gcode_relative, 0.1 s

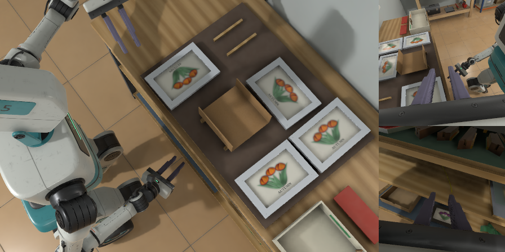R 381 -142 539, 80 34 -50, 39 -92 0, 32. L 415 110 1110, 0 -79 -61, -100 -1 0, 32. Base. Camera 326 -510 2160, 10 28 -95, 87 -50 -5

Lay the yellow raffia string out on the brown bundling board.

T1 G91 G1 X15.3 Y0.2 Z-5.7 A0.0 B0.2 C-0.9 S32.2
